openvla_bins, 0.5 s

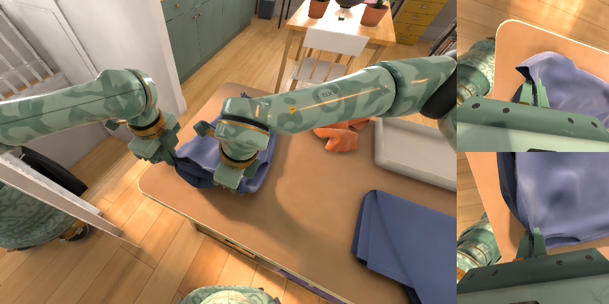R 5 65 442, -9 50 86, 38 -78 49, 7. L -150 19 478, 10 57 82, 38 -78 50, 5. Base. Head 0 53. Camera 462, 0 -61 -80

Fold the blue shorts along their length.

139 85 118 130 127 125 11 140 85 117 135 129 123 10 128 128 128 128 128
